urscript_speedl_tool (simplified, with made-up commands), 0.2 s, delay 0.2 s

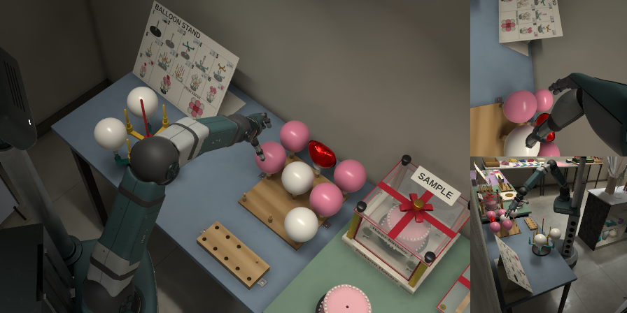R 93 1343 1011, 41 91 -4, 10 0 99, 96, tips 15 -13 123, 22 105 124, 4 107 125. Base. Camera 1597, 1 82 58, 100 -1 0

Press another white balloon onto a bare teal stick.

speedl(in_tool([-0.129, -0.046, 0.160, 0.10, 0.02, 0.22]), a=5)
rq_move(0)
set_thumb([0.000, 0.000, 0.000])
set_index([0.000, 0.000, 0.000])
set_middle([0.000, 0.000, 0.000])
set_base([0.000, 0.000, 0.00])
